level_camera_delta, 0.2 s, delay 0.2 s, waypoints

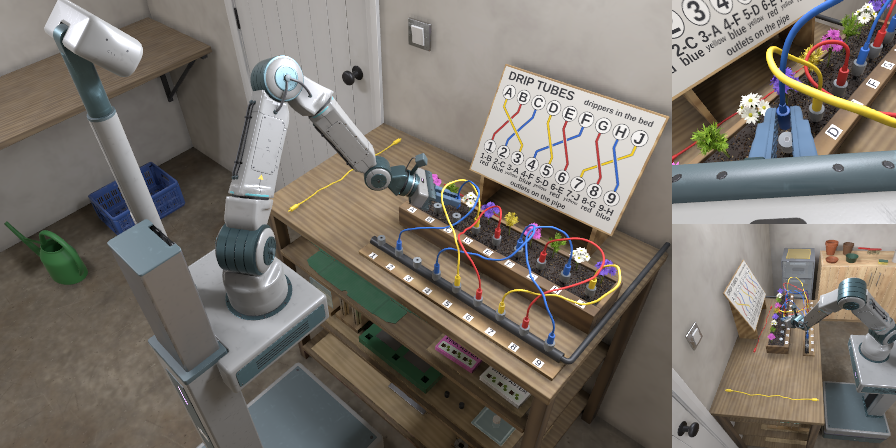R 220 992 1139, 89 46 -2, -2 0 -100, 12. Base. Camera 1149, -6 68 73, 100 9 0

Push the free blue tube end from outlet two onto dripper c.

R500505500500500500488 B500500500
